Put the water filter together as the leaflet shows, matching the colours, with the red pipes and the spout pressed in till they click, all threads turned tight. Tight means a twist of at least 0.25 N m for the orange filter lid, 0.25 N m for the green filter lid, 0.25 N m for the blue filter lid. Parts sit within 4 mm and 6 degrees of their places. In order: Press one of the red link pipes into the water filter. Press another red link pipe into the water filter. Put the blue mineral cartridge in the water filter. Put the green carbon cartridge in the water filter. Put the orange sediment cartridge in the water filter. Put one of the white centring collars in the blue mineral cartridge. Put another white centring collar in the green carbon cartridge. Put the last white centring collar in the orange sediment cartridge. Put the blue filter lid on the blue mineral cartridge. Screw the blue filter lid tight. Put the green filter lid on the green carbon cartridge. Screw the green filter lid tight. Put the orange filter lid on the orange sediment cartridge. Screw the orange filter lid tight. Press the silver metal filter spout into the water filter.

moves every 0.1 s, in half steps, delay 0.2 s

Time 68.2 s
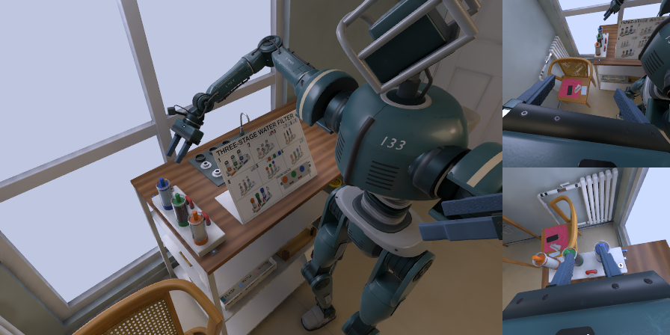C541 R427656453447569451433501574046e516590513 L558582315431560540569538562110e651598282

R526544602503508498500
R532552593504508495500
R537562585504508495500
R545570576502508496500
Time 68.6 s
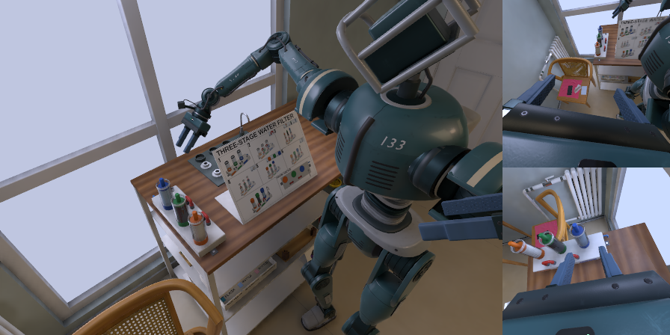C541 R431664475445571456438501578046e524588516 L558582315431560540569538562110e651598282

R550578568502510496500
R553582559504510495500
R556586548504508495500
R556588541502508496500
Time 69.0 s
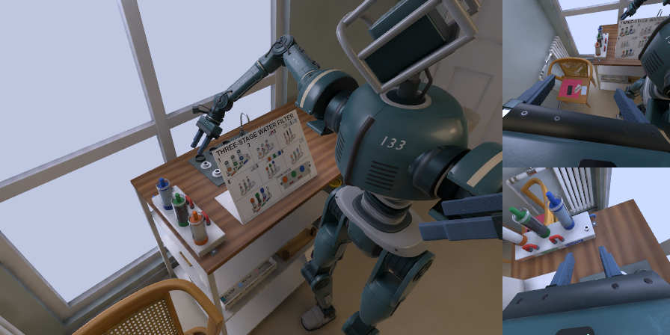C541 R440679491445574461443501582046e530592518 L558582315431560540569538562110e651598282

R558590532502510496500
R553580524502508496500
R539560513
R525538506
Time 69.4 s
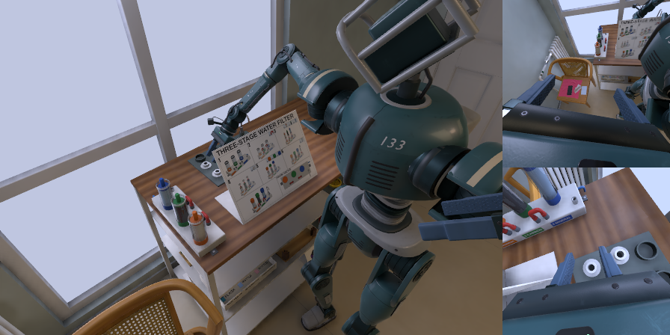C541 R452697499444576466449501586046e535600520 L558582315431560540569538562110e651598282

R513518501502500499500
hold
hold
hold
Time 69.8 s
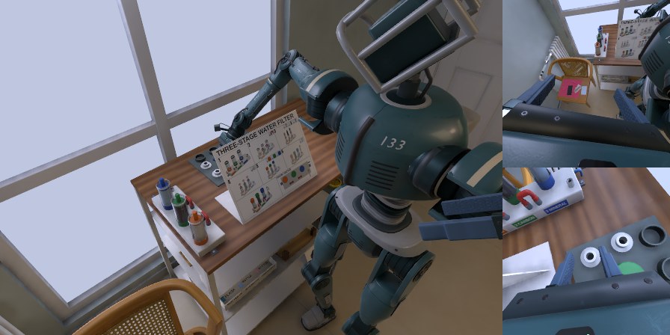C541 R456703500444576467449500586046e537606520 L558582315431560540569538562110e651598282

R494516499
R491530496
R490530495e478518495
R493522497e465500493
R497516499e460484492
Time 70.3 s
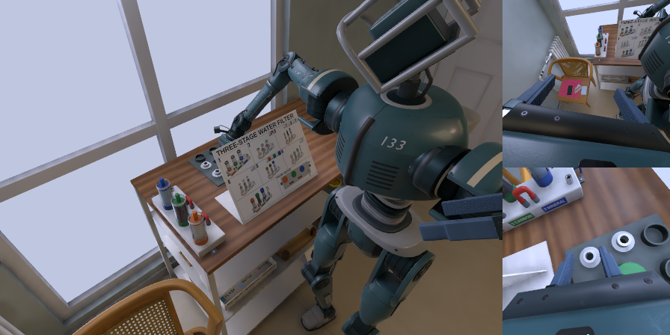C541 R455706500445576467449500586046e536608520 L558582315431560540569538562110e651598282

R497516499e448476488
R496520500e438484484
R492524498e438492480
R490524499e448500481
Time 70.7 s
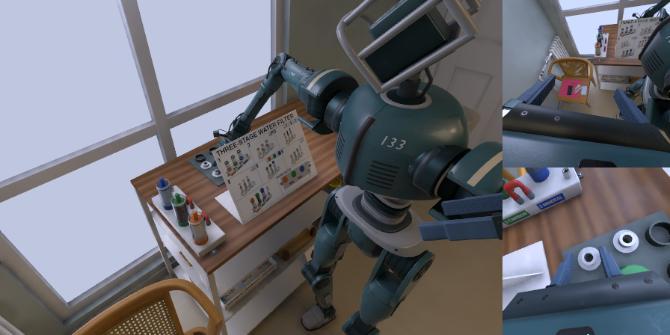C541 R455710499445577467449501586046e527606518 L558582315431560540569538562110e652598282

R494514499e471500487
Re491500496
hold
R500500500500500500474
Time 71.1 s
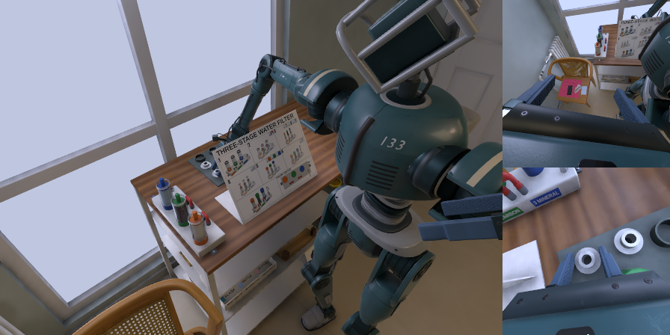C541 R453715499445577467449501586046e517605514 L558582315431560540569538562110e651598282

hold
hold
hold
hold
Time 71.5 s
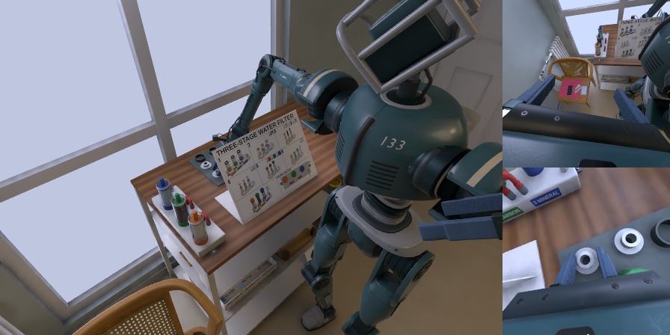C541 R453715499445576467449500586033e517605514 L558582315431560540569538562110e651598282

hold
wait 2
R500492500
R500482500
R501468502
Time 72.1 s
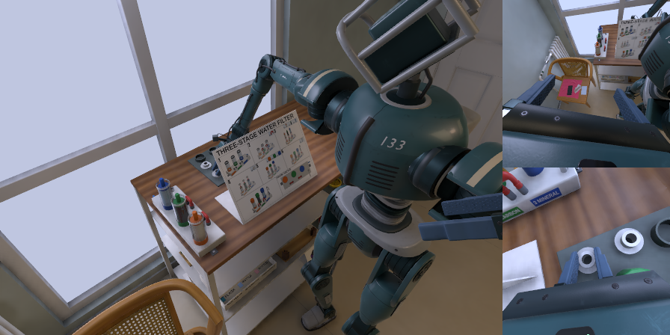C541 R453715499445576467449500586029e517605514 L558582315431560540569538562110e651598282

R499456498
R492438491500494500500
R484422482500486500500
R475414468500480500500
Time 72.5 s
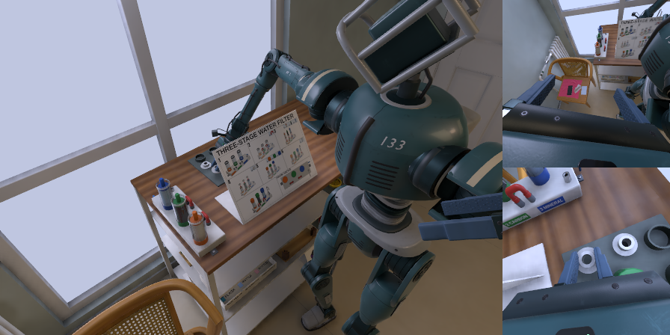C541 R453707499445577467449500586029e522602516 L558582315431560540569538562110e651598282

R465412456500478500500
R454416446498476501500
R449426440498474501500
R444438436498476501500
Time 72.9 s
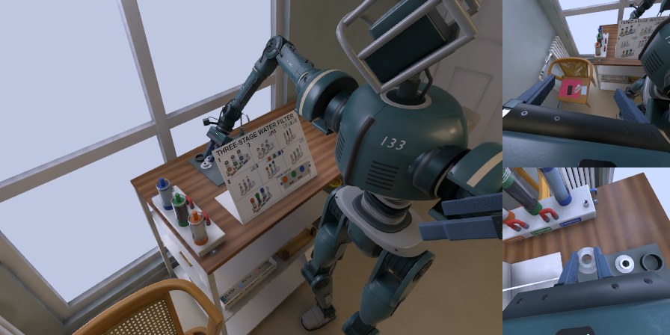C541 R447690492450577460437500578029e523591516 L558582315431560540569538562110e651598282

R438446430500476500500
R436454427500476500500
R434460424498476501500
R432466422498476501500
